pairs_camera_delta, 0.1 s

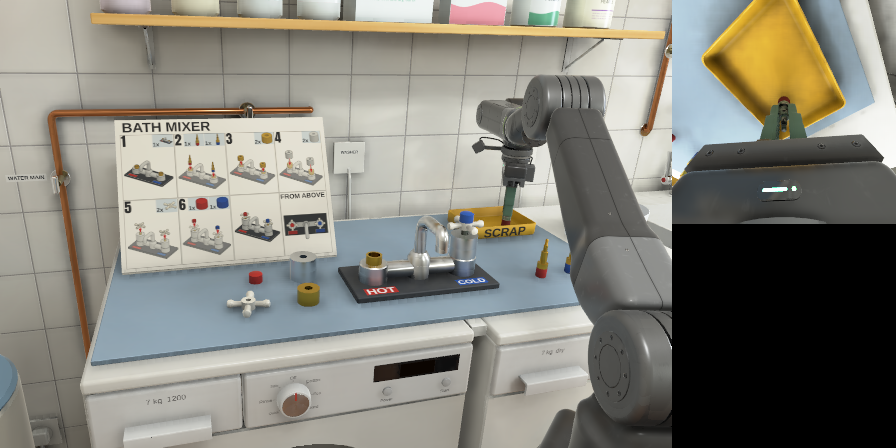R 411 -34 1277, -3 93 36, 26 -34 90, 12. Base. Camera 471, 3 -93 -36

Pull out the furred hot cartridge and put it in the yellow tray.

position x=+0 y=+3 z=+0 rotation rx=+0.1 ry=+0.0 rz=+0.0 grip=-12 | base forward=+0 left=+0 turn_left=+0.0
